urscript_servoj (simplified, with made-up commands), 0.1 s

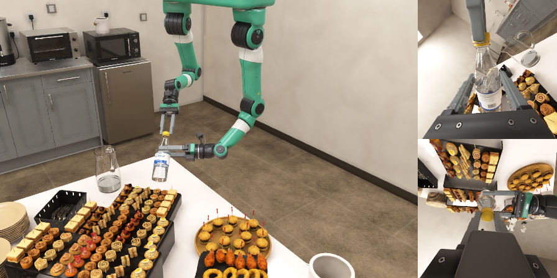R joints -24 -37 133 17 -46 164, 223 -42 337, 61 51 -61, -59 80 7, 30. L joints -9 -16 70 123 -50 -10, 278 -1 280, 66 -75 -4, -48 -38 -79, 59. Torso joints 508. Base. Camera 1088 1044 994, -65 -62 -45, -69 72 1
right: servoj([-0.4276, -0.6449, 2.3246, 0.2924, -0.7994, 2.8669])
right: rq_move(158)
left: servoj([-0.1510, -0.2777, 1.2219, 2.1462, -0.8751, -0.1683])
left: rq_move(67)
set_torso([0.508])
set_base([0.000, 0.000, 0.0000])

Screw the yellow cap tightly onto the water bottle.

right: servoj([-0.4175, -0.6447, 2.3307, 0.3094, -0.8185, 2.8839])
right: rq_move(254)
left: servoj([-0.1528, -0.2663, 1.1911, 2.1888, -0.8967, -0.2112])
left: rq_move(80)
